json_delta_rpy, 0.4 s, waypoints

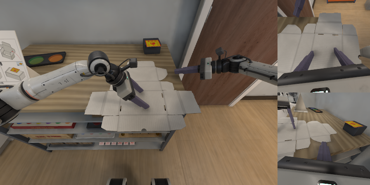R 648 -219 857, 36 83 -42, 92 -40 0, 0. L 467 -20 839, 14 -55 -83, -97 -24 0, 90. Base. Head 0 49. Camera 147 0 1242, 66 0 -75, 0 -100 0

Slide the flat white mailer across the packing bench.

{"right": {"position": {"x": 1.1, "y": -0.6, "z": -3.5}, "rotation": {"roll": 0.0, "pitch": 0.1, "yaw": 0.0}}, "left": {"position": {"x": -2.5, "y": 7.5, "z": 5.1}, "rotation": {"roll": 2.1, "pitch": 0.5, "yaw": -0.9}, "grip": 0.47}, "base": {"forward": 0.1, "left": 0.2, "turn_left": 0.0}, "head": {"pan": 0.1, "tilt": -0.1}}
